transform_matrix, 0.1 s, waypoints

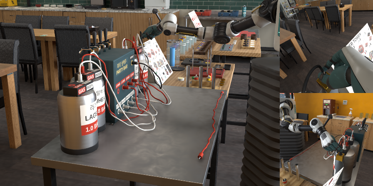R 482 -795 297, 73 -15 -67, -17 -99 5, 0, tips 22 39 124, 19 56 126, 7 45 63, -10 43 56, -22 41 51. Base. Camera 1090 1313 630, -26 -92 -30, -96 27 0
matrix: 0.667 -0.165 0.727 0.482 -0.078 -0.985 -0.153 -0.795 0.741 0.045 -0.670 0.297; gripper: 0.000; thumb: 0.022 0.039 0.124; index: 0.019 0.056 0.126; middle: 0.007 0.045 0.063; ring: -0.010 0.043 0.056; little: -0.022 0.041 0.051
base: 0.000 0.000 0.000

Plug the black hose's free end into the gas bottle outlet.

matrix: 0.684 -0.169 0.710 0.483 -0.109 -0.986 -0.130 -0.793 0.721 0.011 -0.693 0.269; thumb: 0.016 0.055 0.118; index: 0.019 0.039 0.119; little: -0.021 0.041 0.052
